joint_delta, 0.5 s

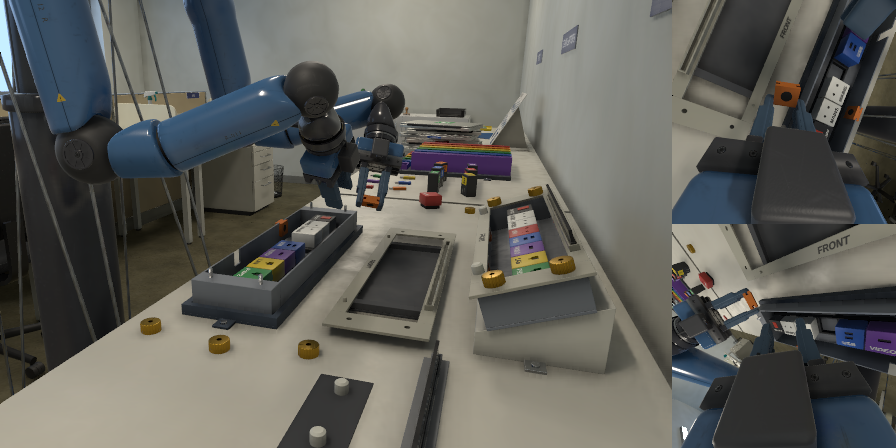R joints -16 3 110 39 -98 36, 428 24 932, 0 64 -77, -17 -76 -63, 34. L joints 9 5 102 37 -109 -71, 456 147 891, 0 -58 -82, -96 -23 17, 29. Torso joints 713. Base. Camera 664 -804 1118, -27 92 -27, 96 28 2

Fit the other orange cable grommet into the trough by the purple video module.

R508509476547528391500 L459464506593553377495 B500500500
